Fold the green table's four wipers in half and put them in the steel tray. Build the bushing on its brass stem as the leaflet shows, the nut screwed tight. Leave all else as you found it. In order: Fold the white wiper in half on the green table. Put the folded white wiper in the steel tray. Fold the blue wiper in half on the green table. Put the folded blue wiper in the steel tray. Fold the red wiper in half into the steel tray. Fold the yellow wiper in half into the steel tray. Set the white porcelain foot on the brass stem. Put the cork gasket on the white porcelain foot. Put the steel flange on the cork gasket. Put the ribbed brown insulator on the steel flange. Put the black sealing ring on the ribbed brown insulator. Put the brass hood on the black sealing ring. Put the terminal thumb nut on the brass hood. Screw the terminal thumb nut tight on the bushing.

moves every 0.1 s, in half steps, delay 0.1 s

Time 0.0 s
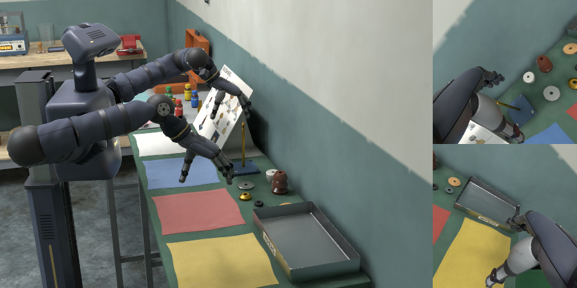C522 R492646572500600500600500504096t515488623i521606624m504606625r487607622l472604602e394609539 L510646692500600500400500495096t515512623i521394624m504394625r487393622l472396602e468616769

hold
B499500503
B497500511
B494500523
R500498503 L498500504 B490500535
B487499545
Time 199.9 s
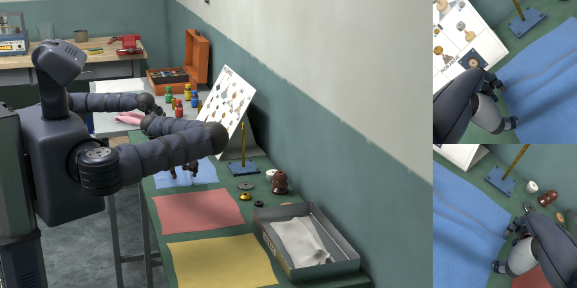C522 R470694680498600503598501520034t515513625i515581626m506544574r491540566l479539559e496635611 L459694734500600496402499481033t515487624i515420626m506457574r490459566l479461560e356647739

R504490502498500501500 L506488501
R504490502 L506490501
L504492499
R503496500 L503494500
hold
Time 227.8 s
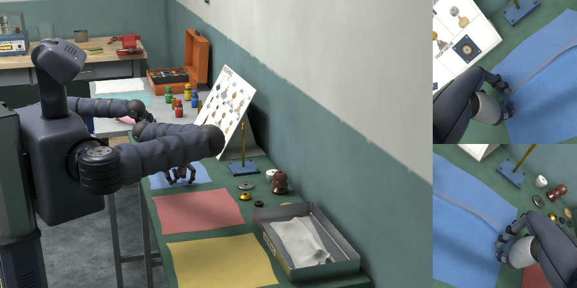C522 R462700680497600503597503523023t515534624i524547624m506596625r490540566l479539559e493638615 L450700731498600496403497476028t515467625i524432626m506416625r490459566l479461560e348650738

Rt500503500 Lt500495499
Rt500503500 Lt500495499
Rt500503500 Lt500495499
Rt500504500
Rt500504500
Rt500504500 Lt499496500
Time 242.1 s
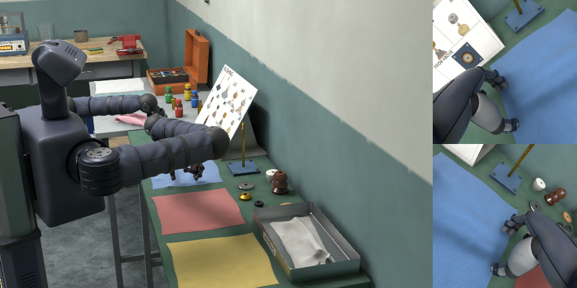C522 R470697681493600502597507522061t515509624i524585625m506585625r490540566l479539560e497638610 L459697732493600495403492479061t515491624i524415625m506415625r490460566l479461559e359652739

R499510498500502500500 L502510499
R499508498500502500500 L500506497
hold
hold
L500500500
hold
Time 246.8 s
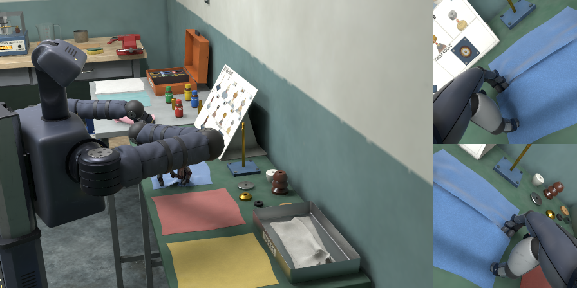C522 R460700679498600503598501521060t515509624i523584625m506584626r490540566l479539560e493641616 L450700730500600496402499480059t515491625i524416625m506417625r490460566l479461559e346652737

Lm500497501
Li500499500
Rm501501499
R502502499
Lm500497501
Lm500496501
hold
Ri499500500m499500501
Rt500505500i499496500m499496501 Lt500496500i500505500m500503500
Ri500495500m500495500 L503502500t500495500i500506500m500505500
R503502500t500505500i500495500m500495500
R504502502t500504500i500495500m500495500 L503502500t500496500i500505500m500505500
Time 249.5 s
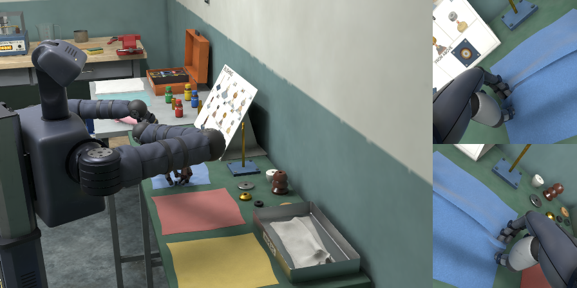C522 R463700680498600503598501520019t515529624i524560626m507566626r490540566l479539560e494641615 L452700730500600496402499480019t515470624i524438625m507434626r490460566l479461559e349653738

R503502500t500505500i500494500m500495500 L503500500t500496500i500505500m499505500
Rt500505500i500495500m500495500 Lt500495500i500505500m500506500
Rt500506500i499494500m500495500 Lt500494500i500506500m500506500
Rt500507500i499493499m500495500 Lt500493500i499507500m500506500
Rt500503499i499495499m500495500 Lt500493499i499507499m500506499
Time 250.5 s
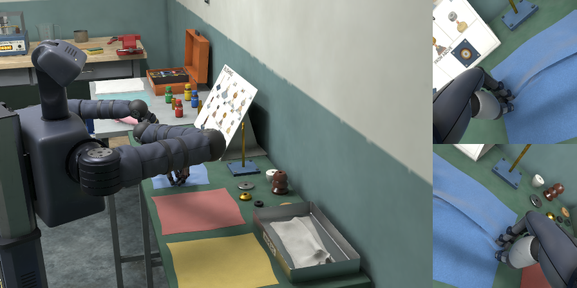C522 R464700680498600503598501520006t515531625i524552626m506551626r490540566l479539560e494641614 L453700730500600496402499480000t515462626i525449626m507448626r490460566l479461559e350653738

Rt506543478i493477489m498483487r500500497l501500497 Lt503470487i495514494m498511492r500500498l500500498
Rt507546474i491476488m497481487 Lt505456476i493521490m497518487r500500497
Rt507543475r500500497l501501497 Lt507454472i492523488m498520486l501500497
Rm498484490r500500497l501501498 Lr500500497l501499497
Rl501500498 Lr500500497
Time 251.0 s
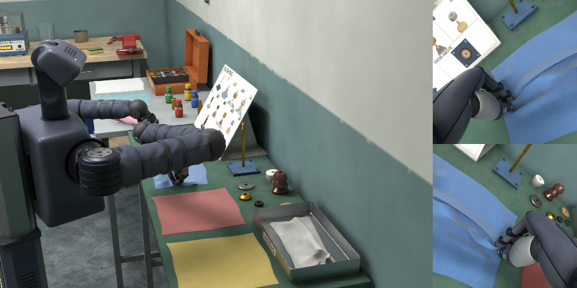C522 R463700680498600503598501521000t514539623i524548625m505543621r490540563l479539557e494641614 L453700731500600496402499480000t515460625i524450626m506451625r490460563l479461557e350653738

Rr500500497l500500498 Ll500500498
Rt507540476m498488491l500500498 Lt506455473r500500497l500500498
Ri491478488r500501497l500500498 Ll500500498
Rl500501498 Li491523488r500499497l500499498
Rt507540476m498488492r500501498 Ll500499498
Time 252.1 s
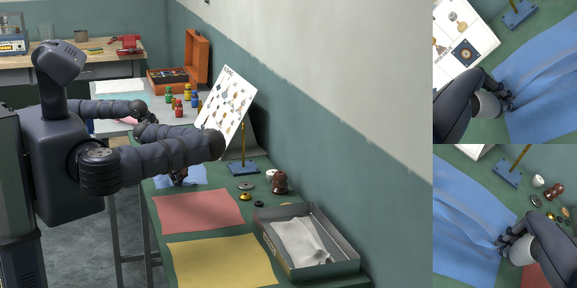C522 R463700680498600503598501521000t514540623i525549625m505542621r490542557l478542551e494641614 L453700731500600496402499480000t516458625i525449626m506452624r490458557l478458551e350653738

R500476500 L500476500r500499499
R500468500r500501500e500472500 L498468501e503496500
R500462500e498454501 L500462500m498517489e500486503
R500460500e499448498 L499462498
R499460498e496458501 L500460500
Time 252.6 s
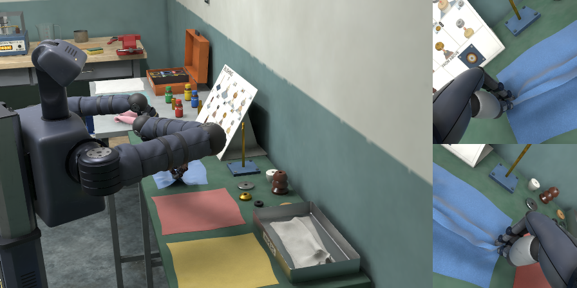C522 R464694680498600503598501520000t515541623i525549625m505541621r490543556l478542551e494635614 L453693731500600496402499480000t516459625i525450626m506453623r490457556l478458551e350651738

R499460498e494454499 L500460500
R500460500e493450497 L500460500
R500460500e495460496 L500460500
R500460500 L500460500
R500460500 L502460499
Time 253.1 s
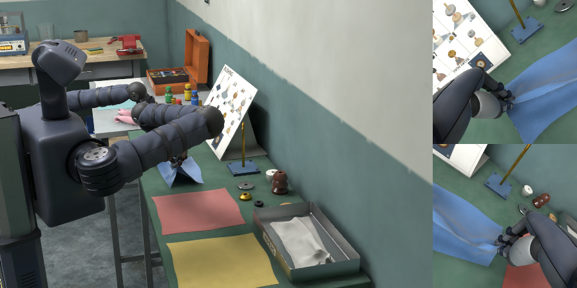C522 R464683680498600503598501520000t515541623i525549625m505541621r490543556l478542551e493623614 L453682731500600496402499480000t516459625i525450626m506453624r490457556l478458551e351647739

R500460500e493458493 L502462499
R502460499e488450494 L500460500
R500460500e491460491 L499460498
R500460500 L500460500
R502460499 L500460500
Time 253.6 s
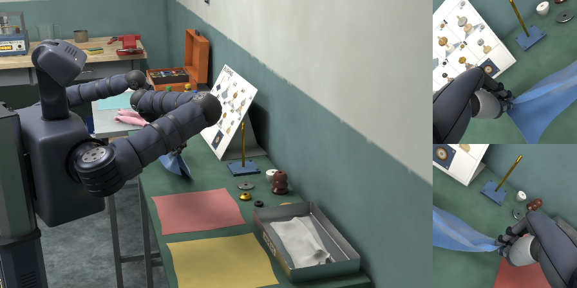C522 R464672680498600503598501521000t515541623i525549625m505541621r490543556l478542551e491613612 L453672731500600496402499480000t516459625i525450626m506453623r490457556l478458551e353644739

R502462499e490462493 L500460500
R500464500e486454490 L502466499
R497470500e490468493 L500470500
R497478500 L500478500
R500484500 L500484500
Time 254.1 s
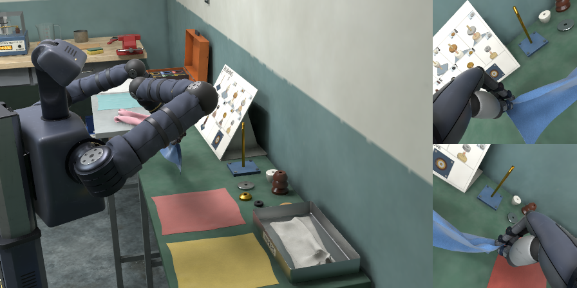C522 R464662680498600503598501521000t515541623i525549625m505541621r490543556l478542551e489605610 L453662731500600496402499480000t516459625i525450626m506453623r490457556l478458551e355641740

R503492500
hold
hold
hold
R507500493500498500500 L503498493500498500500
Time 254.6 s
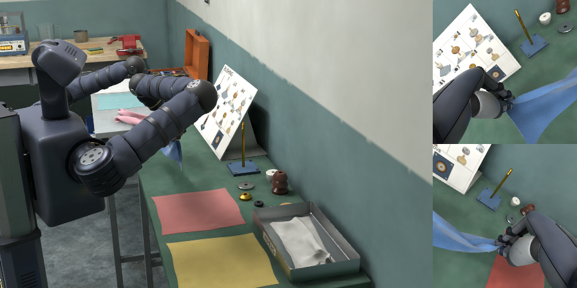C522 R464660680498600503598501521000t515541623i525549625m505541621r490543556l478542551e489604609 L453660731500600496402499480000t516459625i525450626m506453623r490457556l478458551e356641740

R512498486500496500500 L503498488500494500500
R521496478500492500500 L507498478500492500500
R526496471500490500500 L508496470500490500500
R533496467500488500500 L510494466500488500500
R536494464500486500500 L510494463500486500500
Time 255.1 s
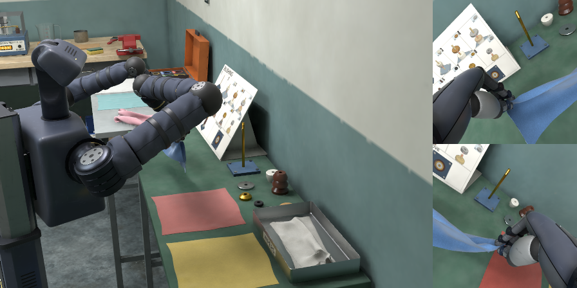C522 R468660676498600503597501525000t515541623i525549625m505541621r490543556l478542551e493604603 L454660727500600496403499474000t516459625i525450626m506453624r490457556l478458551e358640740

R538494463500486500500 L511496460501486502500
R538494463500486500500e525500435 L511496457501486502500
R538494463500484500500 L512494455500484500500
R539494465500484500500 L511494453500484500500
R539496465500484500500 L512494452500484500500
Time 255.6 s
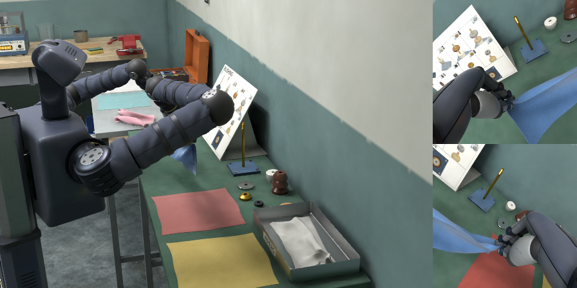C522 R478658666498600503592501538000t515541623i525549625m505541621r490543556l478542551e500605587 L457658716500600496408499461000t516459625i525450626m506453623r490457556l478458551e366639740

R539496465500484500500 L515494452500484500500
R539494465500484500500 L514494451500484500500e550484491
R540494467500486500500 L512494452500484500500e547482491
R536494467500486500500 L512496455500486500500e548482488
R532496472500486500500 L513496459500488500500
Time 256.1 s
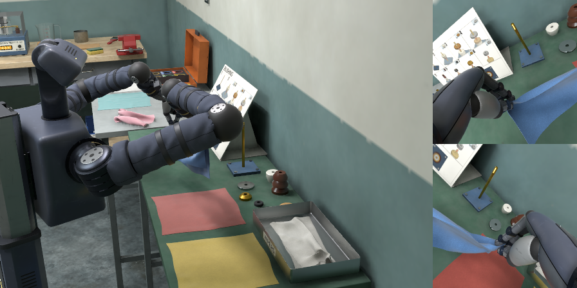C522 R489657657497600503586501551000t515541623i525549625m505541621r490543556l478542551e504609570 L461657703501600497415499448000t516459625i525450626m506453623r490457556l478458551e378636738

R525496480500490500500 L510496469500490500500
R517498486500494500500 L505498477500492500500
R507498493 L502498489
hold
hold
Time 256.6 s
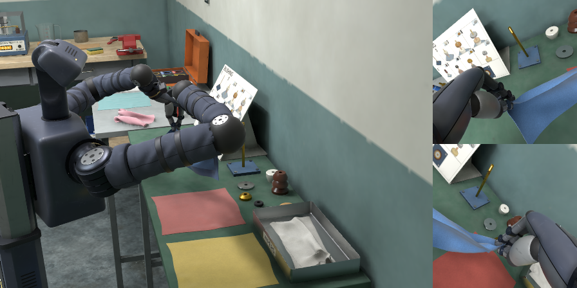C522 R494656652497600502581501558000t515541623i525549625m505541621r490543556l478542551e505612560 L463656695501600497419499441000t516459625i525450626m506454623r490457556l478458551e387633736

hold
B501500497
B502500488
B505500476
R503500498 L502502496 B508500463
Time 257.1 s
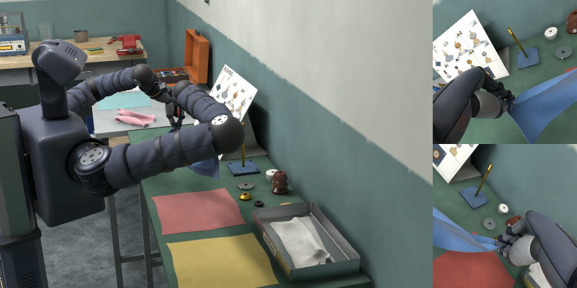C522 R495656651497600502582501557000t515541623i525549625m505541621r490543556l478542551e505612559 L464656695501600497418499442000t516459625i525449626m506454623r490457556l478458551e389633736

B510500451
B512499441
R500500497 B514499433
R499500496 L502498499 B515499428
B516499425
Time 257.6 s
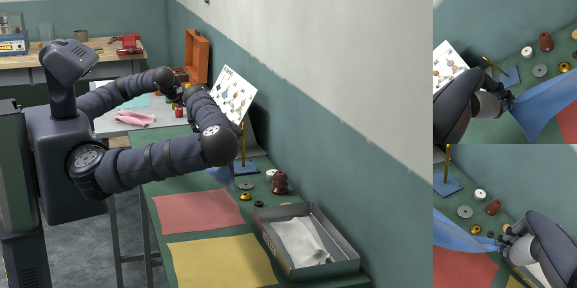C522 R507656630497600503591501541000t515541623i525549625m505541621r490543556l478542551e499612539 L485656679501600496409499459000t517459625i525449626m506454623r490457556l478458551e419633734

L500500497 B516499423
B516499423
B515499426
B514499431
R498500501499500498500 B513499439
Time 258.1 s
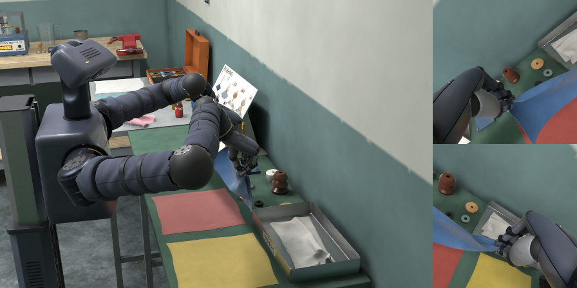C522 R518656597498600504599501514000t515541623i525549625m505541621r490543556l478542551e484612511 L511656650500600497401499486000t517459625i525449626m506454623r490457556l478458551e462633722

B511499448
L500500503 B509499459
R500498503 L498498504 B506500472
B504500485
R499498506500498500500 L496500505
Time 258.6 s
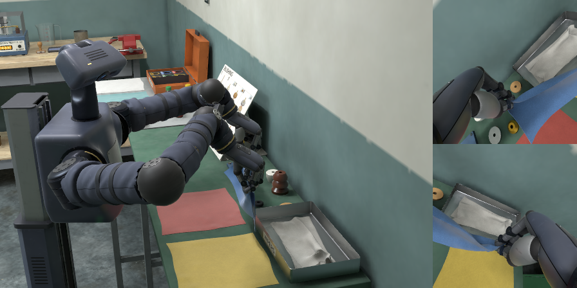C522 R520656575499600503600501496000t515541623i525549625m505541621r490543556l478542551e471612497 L522656629499600497400499504000t517458625i525449626m506454623r490457556l478458551e487633708

hold
hold
hold
hold
R505500494500498500500 L503500493500498500500
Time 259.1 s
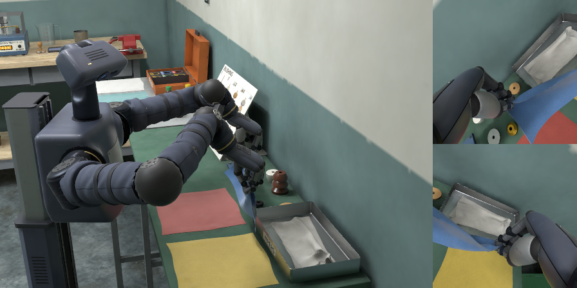C522 R520656575499600503600501496000t515541623i525549625m505541621r490543556l478542551e471612497 L522656628499600497400499505000t517458625i525449626m506454623r490457556l478458551e488633708

R513500488500496500500 L505500489500496500500
R522502479500494500500 L508500480500494500500
R526502471500492500500 L512500472500492500500
R530502466500490500500 L514502468500490500500
R534500466502490499500 L514502465500490500500e518482463
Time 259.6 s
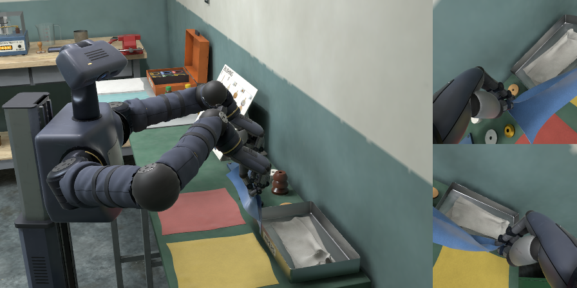C522 R524656571499600503600501500000t515541623i525549625m505541621r490543556l478542551e469615494 L524656624499600496400499500000t517458625i525449626m506454623r490457556l478458551e491633703

R537502466500490500500 L513502463500490500500e514470465
R536502464500488500500 L513500463500488500500e515474460
R536502464500488500500 L514500465500488500500e516484457
R539500465502488499500 L516500464499488498500e513480459
R537500466500488500500 L515502462499488498500e510472459
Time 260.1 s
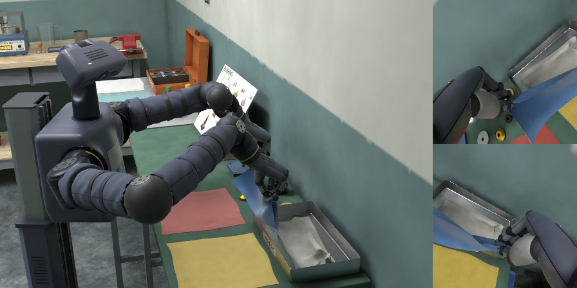C522 R534657561498600503599501511000t515541623i525549625m505541621r490543556l478542551e466619489 L528657615499600497401498490000t517458625i525449626m506454623r490457556l478458551e495628692

R536502467500490500500 L515502462500488500500e510476456
R534502468500490500500 L514500465500490500500e510486456
R531502471499490498500 L512500469500490500500
R524500478500492497500 L510500476499492498500
R515500487 L506500484500494497500
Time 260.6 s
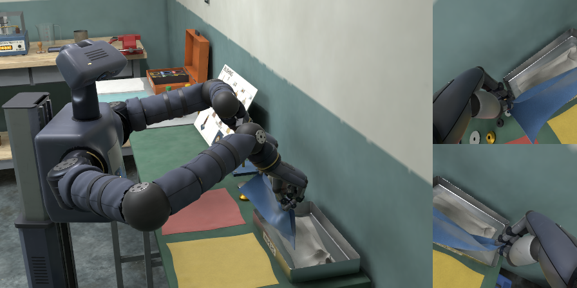C522 R543658553498600503598501521000t515541623i525549625m505541621r490543556l478542551e465621488 L532657605499600496402499479000t517458625i525449626m506454623r490457556l478458551e498623681

R507498493500498500500 L503502493
R502498499 L502500499
hold
hold
hold
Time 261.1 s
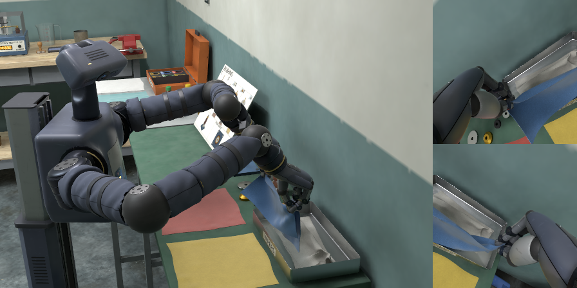C522 R545657551498600503597501523000t515541623i525549625m505541621r490543556l478542551e465622488 L533657603500600497403500477000t517458625i525449626m506454623r490457556l478458551e499623678

hold
hold
R498498501
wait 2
R499500498
hold
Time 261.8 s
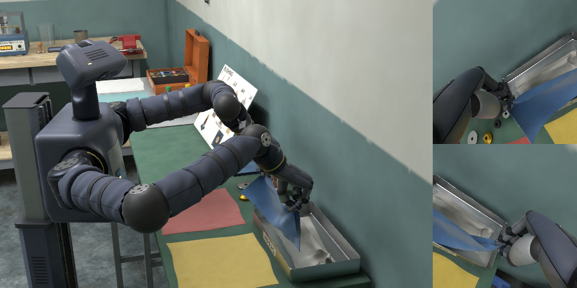C522 R545657551498600503597501523000t515541623i525549625m505541621r490543556l478542551e465622488 L533657603501600497403500477000t517458625i525449626m506454623r490457556l478458551e499623678

hold
hold
hold
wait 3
R494504499 L494502499e498494501
R489508498 L489506498498500501500e497488502
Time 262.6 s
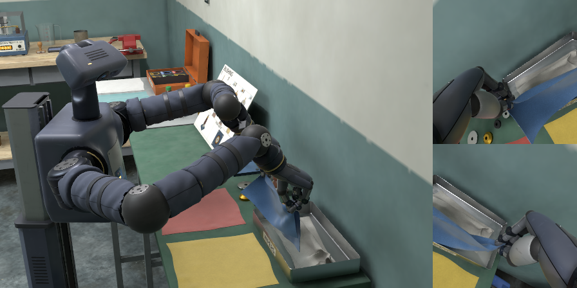C522 R545657551498600503597501523000t515541623i525549625m505541621r490543556l478542551e465622488 L533657603500600497403500477000t517458625i525449626m506454623r490457556l478458551e499623678

R485510496 L485510496e497488502
R485514496 L482514496e498492501
R487518495 L485518496e500498497
R488518497 L488518497501500502500
R490518497 L489518498
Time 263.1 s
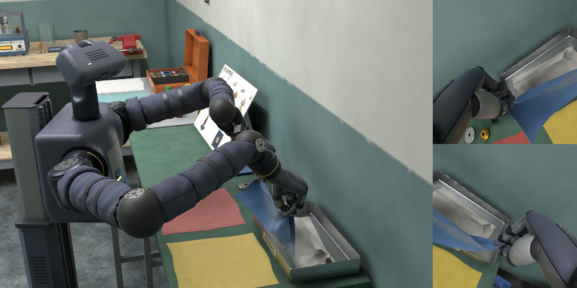C522 R542661550498600503597501523000t515541623i525549625m505541621r490543556l478542551e463624485 L529661602500600496403499477000t517458625i525449626m506454623r490457556l478458551e498621678

R493518497 L492518499
R496518498 L497518500
R500518500 L500518500
R507518503 L506516501
R512516503 L512516503
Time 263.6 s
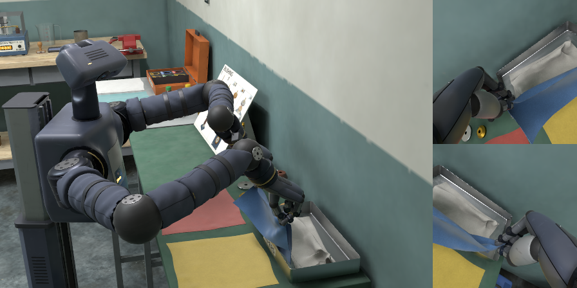C522 R540666549498600503597501523000t515541623i525549625m505541621r490543556l478542551e461626484 L528666601499600497403499477000t517458625i525449626m506454623r490457556l478458551e499623678

R516512506 L516514506
R518508504 L519510506
R521506505 L521506505
R521504505 L521504505
R521504505 L521504505
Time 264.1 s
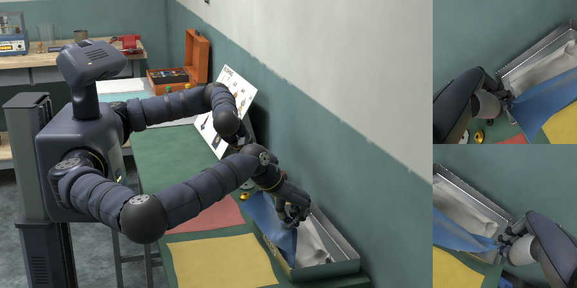C522 R545669550498600503597501523000t515541623i525549625m505541621r490543556l478542551e465627486 L532669603499600497403498477000t517458625i525449626m506454623r490457556l478458551e499625679

R521506505e515494514 L522506507
R522508507 L522508507
R522510507 L522510507
R518514504 L518512504
R515514504 L514516502
